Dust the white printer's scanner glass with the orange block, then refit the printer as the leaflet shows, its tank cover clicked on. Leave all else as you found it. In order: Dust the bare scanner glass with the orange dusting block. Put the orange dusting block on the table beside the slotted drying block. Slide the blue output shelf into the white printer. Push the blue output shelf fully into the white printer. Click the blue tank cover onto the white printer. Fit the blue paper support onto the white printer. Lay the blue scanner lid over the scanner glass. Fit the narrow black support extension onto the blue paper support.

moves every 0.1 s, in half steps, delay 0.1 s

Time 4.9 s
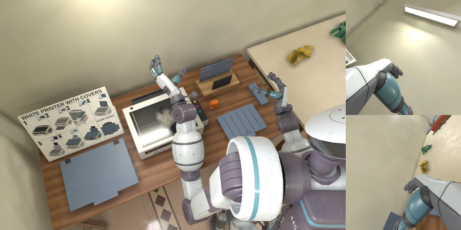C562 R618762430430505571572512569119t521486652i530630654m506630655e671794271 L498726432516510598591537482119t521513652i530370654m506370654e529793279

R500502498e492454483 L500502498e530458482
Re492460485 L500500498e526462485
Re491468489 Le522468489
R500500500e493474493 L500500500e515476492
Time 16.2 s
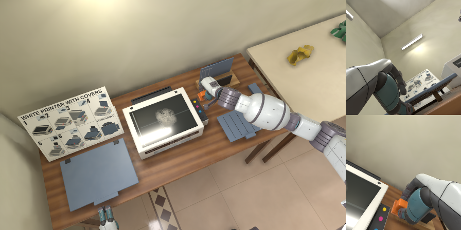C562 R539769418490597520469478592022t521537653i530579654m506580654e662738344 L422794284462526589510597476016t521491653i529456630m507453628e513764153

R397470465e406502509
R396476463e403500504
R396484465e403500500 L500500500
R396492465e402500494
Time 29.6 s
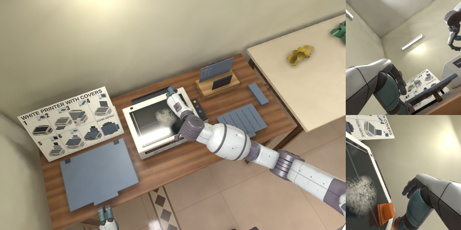C562 R508763405518573566436458564073t521511653i529605654m506605654e623760320 L422794284462526589510597476016t521491653i529456630m507453628e513763153

R502492502482520528500e489492507
R502492500483520526500e494488515
R504494502483518526500e502486520
R502498500481518526500e499492512
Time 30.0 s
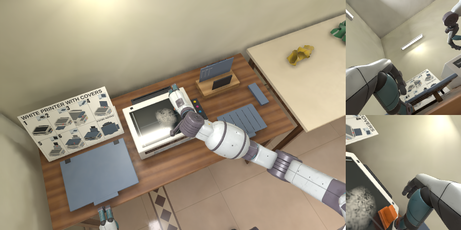C562 R508762405510584553455456578073t521511653i529605654m506605654e621759320 L422794284462526589510597477016t521491653i529456630m507453628e513763153

R504498502483518524500e495496507
R502500500485516524500e499494510
R502504502485516522500e503494508
R503502504485516522500e499494506
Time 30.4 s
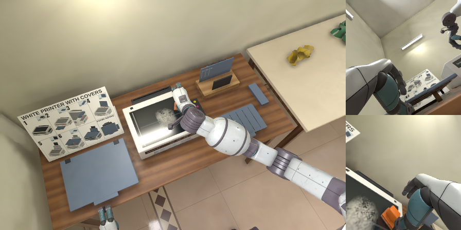C562 R508763404500591542473460588073t521511653i529605654m506605654e621758322 L422794284462526589510597476016t521491653i529456630m507453628e513764153

R502506502483516522500e503494508
R502508502485516522500e510492515
R504504502485516522500e514488520
R504504502485516522500e511494511
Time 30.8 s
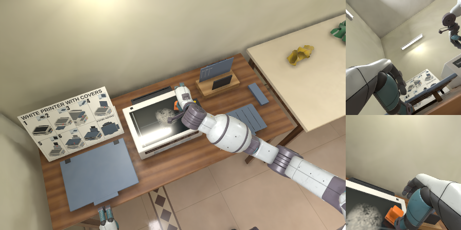C562 R508764405489594532490467594073t521511653i529605654m506605654e622756324 L422794284462526589510597476016t521491653i529456630m507453628e513763153

R504502502485514520500
R502506500488512517500e500504496
R502502500493508511500e505498505
R502500502497504506500
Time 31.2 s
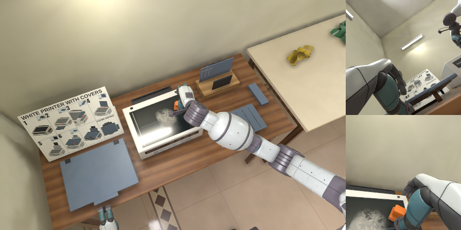C562 R509765404478595524504476597073t521511653i529605654m506605654e623756325 L423794284462526589510597476016t521491653i529456630m507453628e513763153

hold
hold
hold
R497512506500496500500t500506500i500496500m500497500
